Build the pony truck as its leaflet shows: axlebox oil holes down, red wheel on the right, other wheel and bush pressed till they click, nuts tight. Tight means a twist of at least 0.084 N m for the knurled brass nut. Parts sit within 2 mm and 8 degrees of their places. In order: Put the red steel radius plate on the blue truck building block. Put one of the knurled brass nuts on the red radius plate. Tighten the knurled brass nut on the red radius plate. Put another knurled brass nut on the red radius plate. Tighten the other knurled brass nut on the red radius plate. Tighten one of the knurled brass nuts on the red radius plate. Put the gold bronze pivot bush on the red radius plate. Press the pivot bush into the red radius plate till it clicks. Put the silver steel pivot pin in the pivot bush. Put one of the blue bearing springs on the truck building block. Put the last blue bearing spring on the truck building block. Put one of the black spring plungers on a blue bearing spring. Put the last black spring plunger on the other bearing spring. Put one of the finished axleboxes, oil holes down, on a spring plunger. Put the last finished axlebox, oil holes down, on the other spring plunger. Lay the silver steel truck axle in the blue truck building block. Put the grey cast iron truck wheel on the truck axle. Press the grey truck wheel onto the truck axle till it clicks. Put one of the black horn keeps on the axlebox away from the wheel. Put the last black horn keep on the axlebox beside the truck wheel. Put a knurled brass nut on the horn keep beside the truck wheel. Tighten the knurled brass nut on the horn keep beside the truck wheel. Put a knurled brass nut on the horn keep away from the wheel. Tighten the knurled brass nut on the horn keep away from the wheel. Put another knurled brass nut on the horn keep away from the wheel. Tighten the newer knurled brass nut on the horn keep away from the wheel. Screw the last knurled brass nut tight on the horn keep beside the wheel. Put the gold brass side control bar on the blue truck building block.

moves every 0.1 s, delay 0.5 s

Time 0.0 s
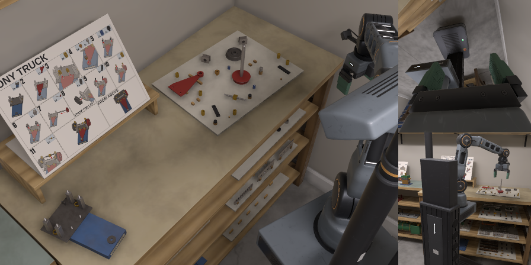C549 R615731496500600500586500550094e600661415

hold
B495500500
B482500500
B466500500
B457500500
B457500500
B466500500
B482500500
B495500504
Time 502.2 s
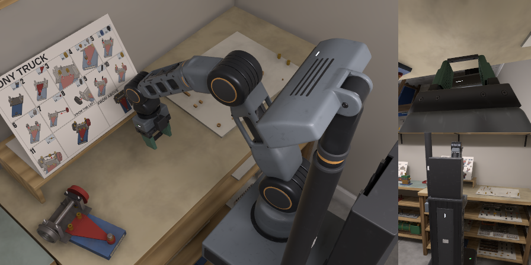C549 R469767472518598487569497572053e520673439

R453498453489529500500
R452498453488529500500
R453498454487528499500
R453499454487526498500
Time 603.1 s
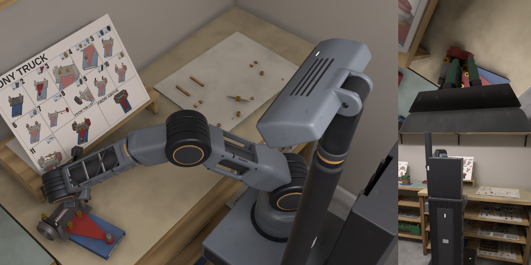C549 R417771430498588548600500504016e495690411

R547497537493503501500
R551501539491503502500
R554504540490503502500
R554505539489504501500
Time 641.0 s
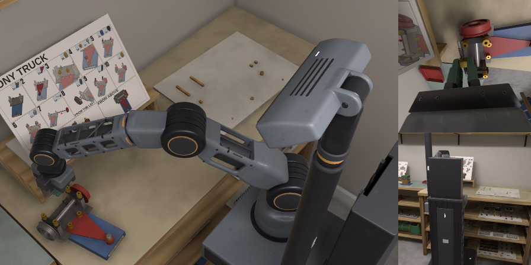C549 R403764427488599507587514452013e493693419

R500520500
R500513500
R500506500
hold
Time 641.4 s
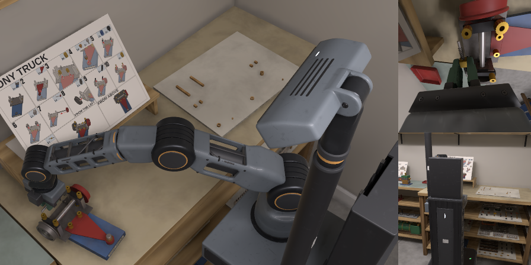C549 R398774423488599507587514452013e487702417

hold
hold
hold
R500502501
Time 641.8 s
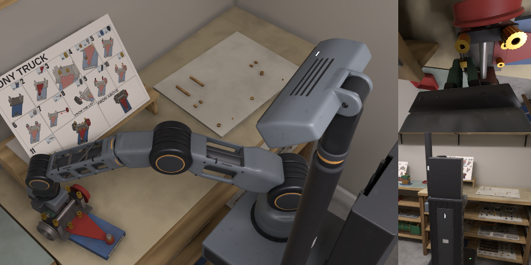C549 R398781423488599507587514452013e485706417

R500504501
R501505501499499500500
R501505500
R500505500
R500506500
R500504500
R501503500
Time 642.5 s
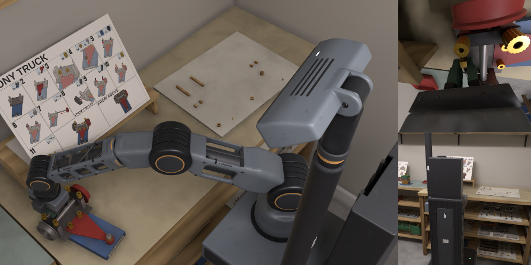C549 R398782423488599507587514452013e485706417

R501503500500500500500
hold
hold
R501502501
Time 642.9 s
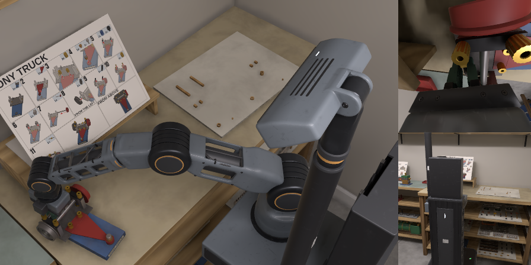C549 R398784423487599506587514453013e485707417

hold
R500502500
R500502499
hold
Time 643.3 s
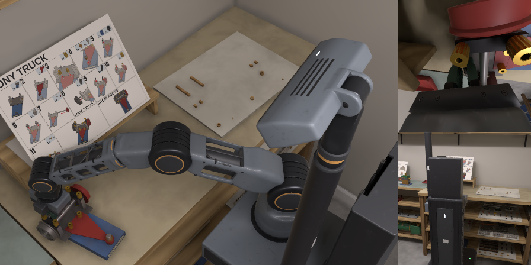C549 R398785423486599506587515453013e485706417

R501502500
hold
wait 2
R501501500
R501499500
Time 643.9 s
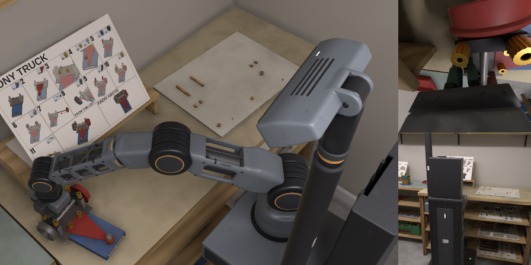C549 R398785423487599506587515453013e485707417

R500496500
R500494500
R500493500
R500495500
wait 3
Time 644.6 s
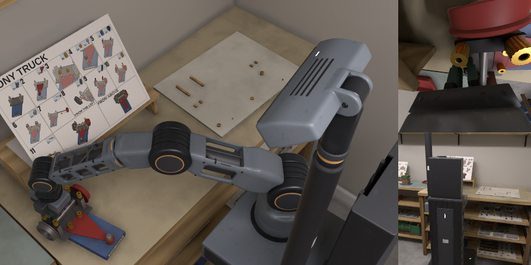C549 R398784423487599506587514453013e485706417

hold
hold
R501501500
R501503501
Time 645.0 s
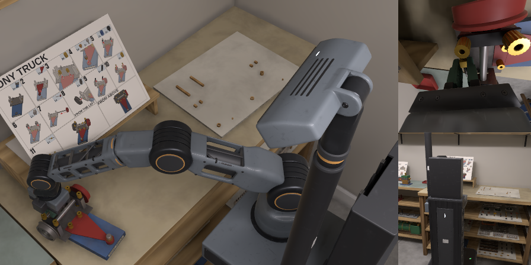C549 R398782423487599506587514453013e485706417

R501504501
R500505501
R500505500
R500504500
R500503500
hold
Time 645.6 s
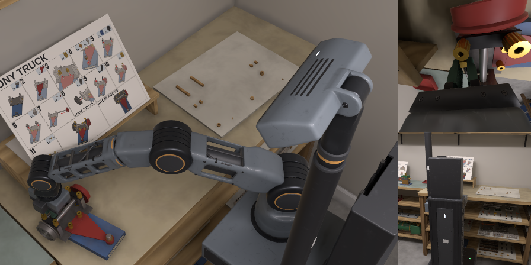C549 R399783423487599506587514453013e485706417

R500501500
hold
hold
hold
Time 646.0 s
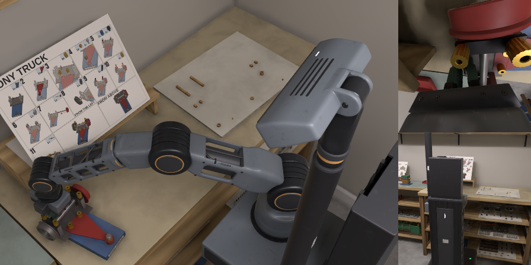C549 R399785423487599506587514453013e485706417

R500501500
R500502500
R501503500
R501502500
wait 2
R500501500500500499510
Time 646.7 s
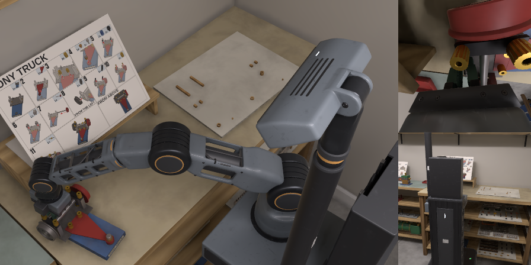C549 R399785423487599506587514453013e485707417

R500501500500500499507
R500500500500500500500
hold
hold
hold
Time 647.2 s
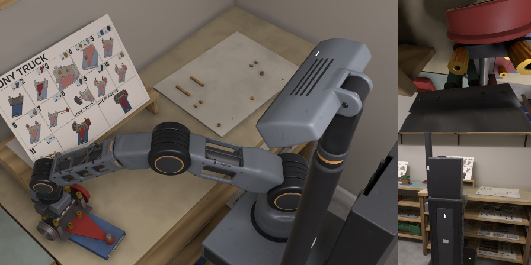C549 R399786423487599506587515453013e485707417

R500500500
hold
hold
R500495500
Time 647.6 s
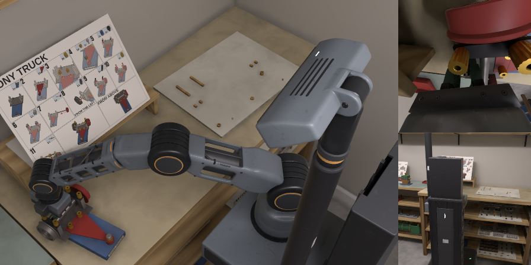C549 R399786423487599506587514452020e484707417

R500489500
R501479500
R503470499500500499500
R509462496499500498500
R516456493498500496540
R526453489497500494500
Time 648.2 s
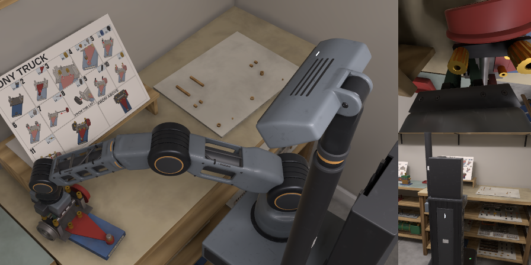C549 R399786423487599506587514453020e485707417

R533453486497500493500
R533460486497500494500
R529469488498500495500
R520481492499500496500
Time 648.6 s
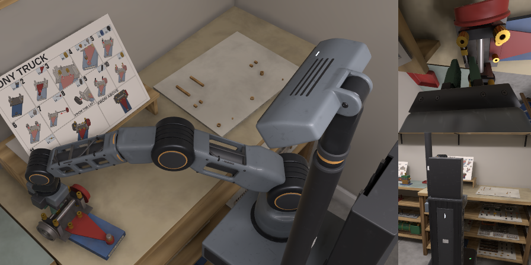C549 R400774422488599506587513452020e487701417

R512490494
R506496497
hold
hold
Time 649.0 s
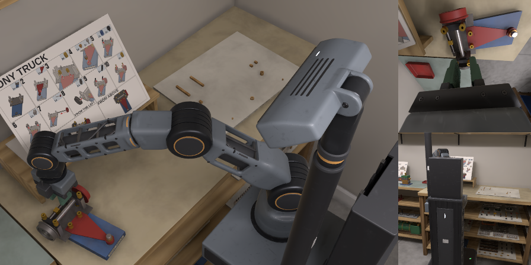C549 R412755417496600502588504452027e497687415

hold
hold
hold
hold
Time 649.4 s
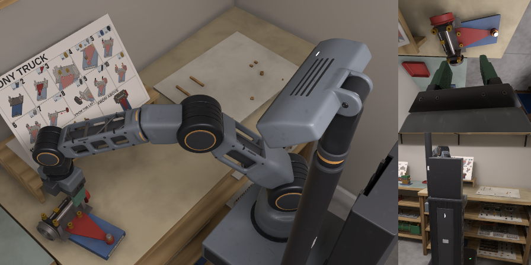C549 R418750414499600501588501452060e502682414

hold
hold
hold
hold
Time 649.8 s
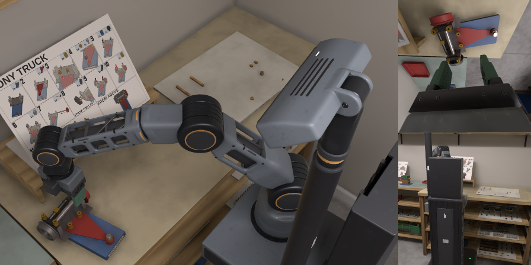C549 R418750414499600501588501452060e502682414

hold
hold
hold
hold
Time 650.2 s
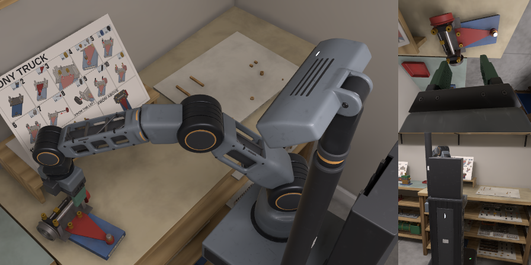C549 R418750414499600501588501452060e502682415

done
